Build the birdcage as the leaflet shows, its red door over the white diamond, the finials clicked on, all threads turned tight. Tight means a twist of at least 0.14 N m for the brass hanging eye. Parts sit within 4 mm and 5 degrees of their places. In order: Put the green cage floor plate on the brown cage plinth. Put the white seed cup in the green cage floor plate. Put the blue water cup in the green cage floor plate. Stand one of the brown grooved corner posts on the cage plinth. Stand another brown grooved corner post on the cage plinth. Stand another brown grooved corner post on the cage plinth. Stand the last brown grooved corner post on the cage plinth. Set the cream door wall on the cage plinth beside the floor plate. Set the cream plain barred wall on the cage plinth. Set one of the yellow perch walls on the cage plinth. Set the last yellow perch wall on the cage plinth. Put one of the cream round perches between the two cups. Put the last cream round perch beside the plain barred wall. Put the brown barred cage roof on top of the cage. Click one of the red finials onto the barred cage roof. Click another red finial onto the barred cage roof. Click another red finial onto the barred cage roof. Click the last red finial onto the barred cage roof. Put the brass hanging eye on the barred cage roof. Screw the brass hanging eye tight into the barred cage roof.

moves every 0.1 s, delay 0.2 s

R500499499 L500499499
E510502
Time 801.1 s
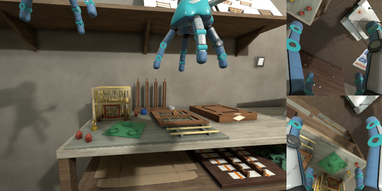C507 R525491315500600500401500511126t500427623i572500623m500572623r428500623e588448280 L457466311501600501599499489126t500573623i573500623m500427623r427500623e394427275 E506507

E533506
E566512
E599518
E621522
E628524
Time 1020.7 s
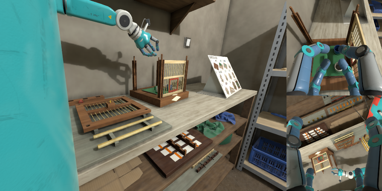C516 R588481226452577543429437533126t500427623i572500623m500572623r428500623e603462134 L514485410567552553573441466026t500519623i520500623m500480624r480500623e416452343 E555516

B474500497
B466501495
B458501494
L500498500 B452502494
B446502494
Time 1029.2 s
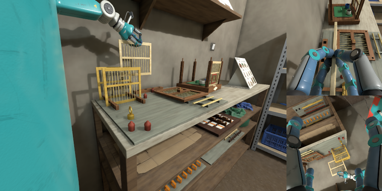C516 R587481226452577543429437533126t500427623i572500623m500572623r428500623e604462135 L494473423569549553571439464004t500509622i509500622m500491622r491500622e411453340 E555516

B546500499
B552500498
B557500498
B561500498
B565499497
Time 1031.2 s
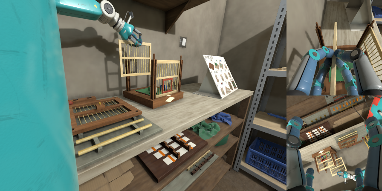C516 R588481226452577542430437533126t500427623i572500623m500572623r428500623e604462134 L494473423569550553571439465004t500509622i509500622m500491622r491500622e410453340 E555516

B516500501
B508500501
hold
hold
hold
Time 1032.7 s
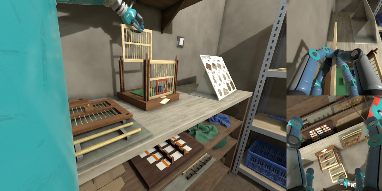C516 R587481226452577543429437533126t500427623i572500623m500572623r428500623e604462135 L497451434564550558574440469004t500509622i509500622m500491622r491500622e424447345 E555516

L499496502501499500500
hold
hold
L496499501500499499500
L493498503501499499500
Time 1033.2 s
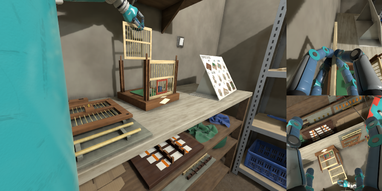C516 R587481226452577543429437533126t500427623i572500623m500572623r428500623e604462135 L497450436562550560575441471004t500509622i509500622m500491622r491500622e426447346 E555516

L491498504
L491498506501500499500
L491499507
L492499506501500499500m500536466r534500469
L495500503
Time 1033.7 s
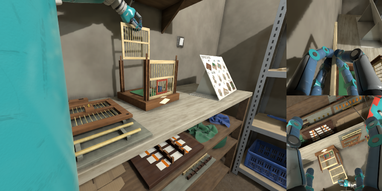C516 R587481226452577543429437533126t500427623i572500623m500572623r428500623e604462135 L493450439562548562575441471004t500509622i509500622m500491622r491500622e425447346 E555516

L498502501
L500503500
L499502499
hold
L498499499
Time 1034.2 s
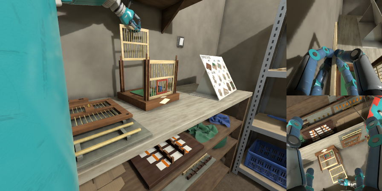C516 R587481226452577543429437533126t500427623i572500623m500572623r428500623e604462134 L492451440563547562574440470004t500509622i509500622m500491622r491500622e425448346 E555516

L498499498
hold
L500500500499500500500
L502502501499500501500
L502504501499500502500
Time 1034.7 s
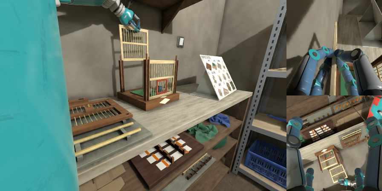C516 R587481226452577543429437533126t500427623i572500623m500572623r428500623e604462135 L491452439563547562574440470004t500509622i509500622m500491622r491500622e424448346 E555516

L501504501
L501505501499500501500
L500507501499500500500
L500508500
L499508500
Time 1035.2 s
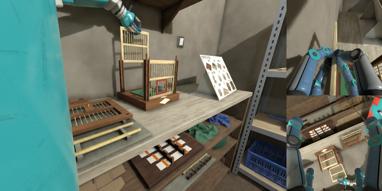C516 R587481226452577543429437533126t500427623i572500623m500572623r428500623e604462135 L493455440562550561576441471004t500509622i509500622m500491622r491500622e426448347 E555516

L499504499
L499501499
hold
hold
L500505500
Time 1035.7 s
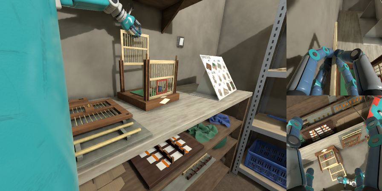C516 R587481226452577543429437533126t500427623i572500623m500572623r428500623e604462135 L492458440562550561576441472004t500509622i509500622m500491622r491500622e425449346 E555516

L500512500
L499520500
L499526499
L499529499
L499530499
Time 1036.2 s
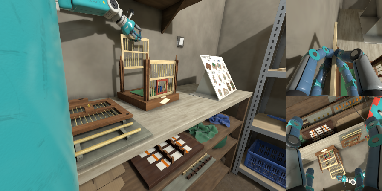C516 R587481226452577543429437533126t500427623i572500623m500572623r428500623e604462135 L493467440562550561576441472004t500509622i509500622m500491622r491500622e423451346 E555516

L499531499
L499531500
L499531500
L500531499
L500529499
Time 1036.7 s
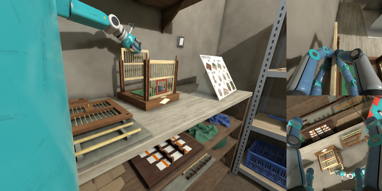C516 R587481226452577543429437533126t500427623i572500623m500572623r428500623e604462135 L492485440562550561576441471004t500509622i509500622m500491622r491500622e421454346 E555516

L499525499
L499520499
L500515500
L500507500
hold
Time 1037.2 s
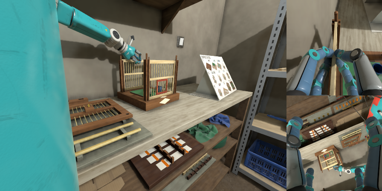C516 R587481226452577543429437533126t500427623i572500623m500572623r428500623e604462135 L493497440562550561576441471004t500509622i509500622m500491622r491500622e422456347 E555516

hold
Lt500487492i479500485m500521485r520500487
Lt500501500i499500500m500501500r501500500
Lt500501500i501500500m500499500r499500500
Lt500502500i502500500m500498500r498500500
Lt500503499i503500499m500497499r497500499
Lt500507500i507500499m500493499r493500499
Lt500509501i508500500m500492500r491500500
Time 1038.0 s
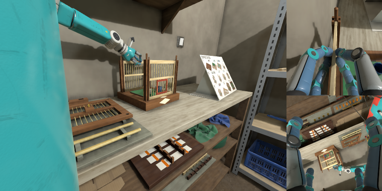C516 R587481226452577543429437533126t500427623i572500623m500572623r428500623e604462135 L493499440562550561576441471010t500512622i512500623m500488623r488500623e422456348 E555516

Lt500506501r493500501
Lt500502501i503500501m500497501
hold
L499492499
L499480499
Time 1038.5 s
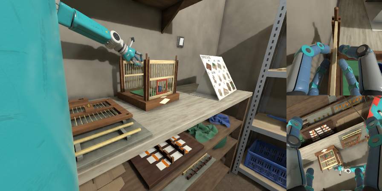C516 R587481226452577543429437533126t500427623i572500623m500572623r428500623e604462135 L493499440562550561576441471026t500520623i520500623m500480623r480500623e422456348 E555516

L500470494499501500500
L501465484498503500500
L502466474497506500500
L500469467496507500500
L497476466496507500500
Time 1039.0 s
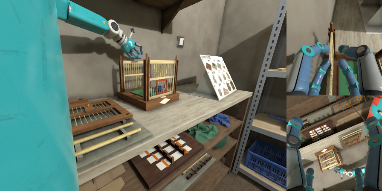C516 R587481226452577543429437533126t500427623i572500623m500572623r428500623e604462135 L493484434564552557574440470026t500519623i520500623m500480623r480500623e417453344 E555516

L494485470497506500500
L495493480498505500500
L498497491
hold
hold
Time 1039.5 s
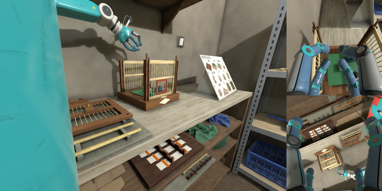C516 R587481226452577543429437533126t500427623i572500623m500572623r428500623e604462135 L492478421569554548571439466026t500519623i520500623m500480623r480500623e410452339 E555516

hold
B498500500
B493500500
B486500500
B478500500
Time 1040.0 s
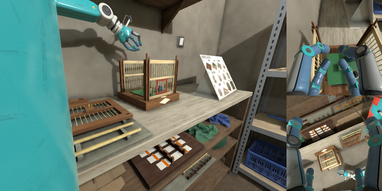C516 R588481226452577542430437533126t500427623i572500623m500572623r428500623e603462134 L492478421569554548572439466026t500519623i520500623m500480623r480500623e409452339 E555516

B471500499
B464500499
B456500499
B450500499
B445500498
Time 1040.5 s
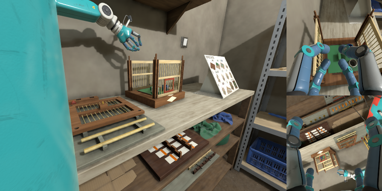C516 R588481226452577542430437533126t500427623i572500623m500572623r428500623e603462134 L492478421569554548572439466026t500519623i520500623m500480623r480500623e409452339 E555516

B441500498
L499498499 B437500498
B433500498
B430500498
B430500498
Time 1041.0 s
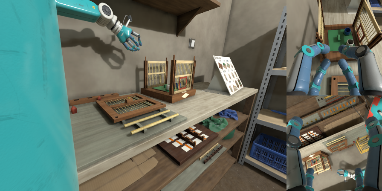C516 R588481226452577543430437533126t500427623i572500623m500572623r428500623e604462134 L492478421569554548572439466026t500519623i520500623m500480623r480500623e409452339 E555516

B429500498
B429501498
B431500498
B433500500
B436500500
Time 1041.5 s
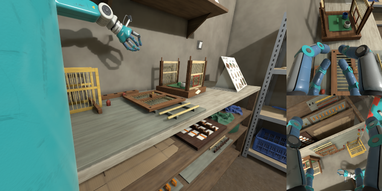C516 R587481226452577543429437533126t500427623i572500623m500572623r428500623e607462137 L492477421569554548571439465026t500519623i520500623m500480623r480500623e413452341 E555516

B440500500
B444500499
B449500499
B455500499
B462500499
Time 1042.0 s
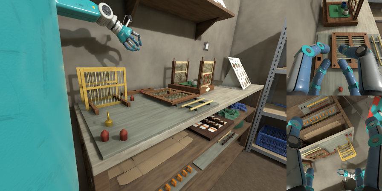C515 R587481226452577543429437533126t500427623i572500623m500572623r428500623e604462135 L492477421569554548571439465026t500519623i520500623m500480623r480500623e410452339 E555516

B469500499
B476500499
B484500499
B492500499
hold
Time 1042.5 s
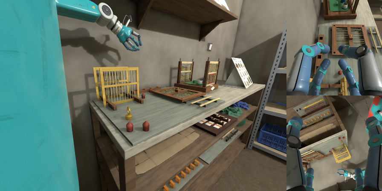C515 R587481226452577543429437533126t500427623i572500623m500572623r428500623e604462135 L492477421569554548571439465026t500519623i520500623m500480623r480500623e410452339 E555516

hold
hold
hold
hold
hold
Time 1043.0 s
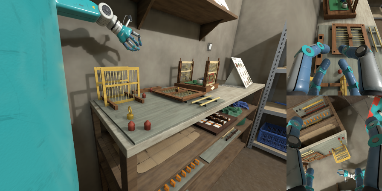C516 R587481226452577543429437533126t500427623i572500623m500572623r428500623e604462135 L492477421569554548571439465026t500519623i520500623m500480623r480500623e410452339 E555516

L493507491
L486516481500499500500
L479523474
L475527470500499500500
L475528468
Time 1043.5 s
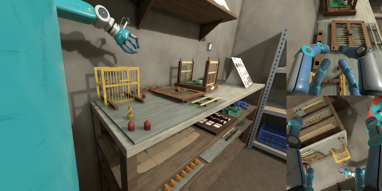C516 R587481226452577543429437533126t500427623i572500623m500572623r428500623e604462135 L486484414569554549572439466026t500519623i520500623m500480623r480500623e403453333 E555516

L478527467
L483521471
L488515478
L493508488
hold
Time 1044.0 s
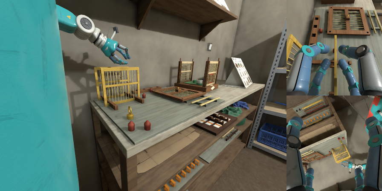C516 R587481226452577543429437533126t500427623i572500623m500572623r428500623e604462135 L476497399568554549572439466026t500519623i520500623m500480623r480500623e392453320 E555516

hold
hold
L499506499
L499514499499501499500
L499517499
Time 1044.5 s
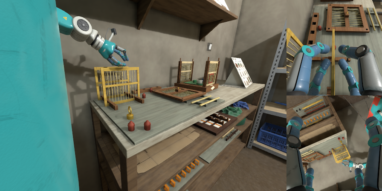C516 R587481226452577543429437533126t500427623i572500623m500572623r428500623e604462135 L475498398568554549572439466026t500519623i520500623m500480623r480500623e391453320 E555516

L498516500
L498509499
L499502500
hold
hold
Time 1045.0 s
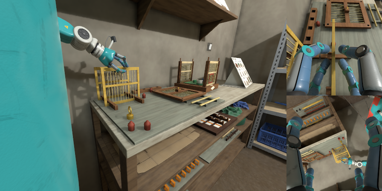C516 R587481226452577543429437533126t500427623i572500623m500572623r428500623e604462135 L475506398569554548571439466026t500519623i520500623m500480623r480500623e391455321 E555516

Lt500495500i496500500m500505500r504500500
Li495500500m500506500
Lt500495500i495500500m500506500r505500500
Lt500495500i495500500m500506500r505500500
Lt500495500i495500500m500506500r505500500
